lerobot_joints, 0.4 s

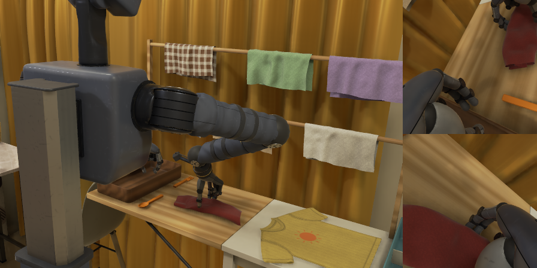R joints 73 33 -113 105 31 -66 102, 492 -115 33, -10 1 -99, 99 -11 -10, 64, tips 15 7 124, 24 86 125, 6 87 125, -10 41 66, -22 39 60. L joints 68 52 -94 109 56 -39 22, 498 137 103, 0 0 -100, -69 72 0, 26, tips 15 -26 124, 24 -67 126, 6 -68 125, -10 -40 66, -21 -39 59. Torso joints 772. Base. Camera -715 -689 680, 86 43 -28, 46 -89 4
{"right_j1.pos": 73.5, "right_j2.pos": 32.8, "right_j3.pos": -113.5, "right_j4.pos": 104.8, "right_j5.pos": 31.4, "right_j6.pos": -66.1, "right_j7.pos": 102.3, "right_grip.pos": 67, "right_thumb_x.pos": 15.0, "right_thumb_y.pos": 7.3, "right_thumb_z.pos": 124.2, "right_index_x.pos": 23.7, "right_index_y.pos": 86.5, "right_index_z.pos": 125.3, "right_middle_x.pos": 6.4, "right_middle_y.pos": 86.5, "right_middle_z.pos": 125.2, "right_ring_x.pos": -9.6, "right_ring_y.pos": 40.7, "right_ring_z.pos": 65.7, "right_little_x.pos": -21.6, "right_little_y.pos": 39.2, "right_little_z.pos": 59.7, "left_j1.pos": 68.1, "left_j2.pos": 51.7, "left_j3.pos": -94.4, "left_j4.pos": 108.7, "left_j5.pos": 56.2, "left_j6.pos": -39.1, "left_j7.pos": 22.0, "left_grip.pos": 28, "left_thumb_x.pos": 15.1, "left_thumb_y.pos": -26.0, "left_thumb_z.pos": 124.0, "left_index_x.pos": 23.6, "left_index_y.pos": -67.1, "left_index_z.pos": 125.5, "left_middle_x.pos": 6.1, "left_middle_y.pos": -67.8, "left_middle_z.pos": 125.1, "left_ring_x.pos": -10.3, "left_ring_y.pos": -40.2, "left_ring_z.pos": 65.8, "left_little_x.pos": -21.1, "left_little_y.pos": -39.3, "left_little_z.pos": 59.2, "t1.pos": 771.7, "forward.pos": 0.0, "left.pos": 0.0, "turn_left.pos": 0.0}

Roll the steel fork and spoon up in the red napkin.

{"right_j1.pos": 74.4, "right_j2.pos": 34.6, "right_j3.pos": -113.0, "right_j4.pos": 110.5, "right_j5.pos": 26.6, "right_j6.pos": -71.0, "right_j7.pos": 105.1, "right_grip.pos": 69, "right_thumb_x.pos": 15.1, "right_thumb_y.pos": 6.1, "right_thumb_z.pos": 124.2, "right_index_x.pos": 23.6, "right_index_y.pos": 87.3, "right_index_z.pos": 125.2, "right_middle_x.pos": 6.4, "right_middle_y.pos": 87.4, "right_middle_z.pos": 125.2, "right_ring_x.pos": -9.7, "right_ring_y.pos": 40.8, "right_ring_z.pos": 65.9, "right_little_x.pos": -21.3, "right_little_y.pos": 39.2, "right_little_z.pos": 59.3, "left_j1.pos": 68.1, "left_j2.pos": 51.7, "left_j3.pos": -94.4, "left_j4.pos": 108.7, "left_j5.pos": 56.2, "left_j6.pos": -39.1, "left_j7.pos": 22.0, "left_grip.pos": 28, "left_thumb_x.pos": 14.7, "left_thumb_y.pos": -25.5, "left_thumb_z.pos": 124.2, "left_index_x.pos": 23.7, "left_index_y.pos": -67.7, "left_index_z.pos": 125.8, "left_middle_x.pos": 6.8, "left_middle_y.pos": -67.2, "left_middle_z.pos": 125.7, "left_ring_x.pos": -10.4, "left_ring_y.pos": -40.3, "left_ring_z.pos": 65.3, "left_little_x.pos": -20.8, "left_little_y.pos": -39.4, "left_little_z.pos": 59.2, "t1.pos": 771.7, "forward.pos": 0.0, "left.pos": 0.0, "turn_left.pos": 0.0}
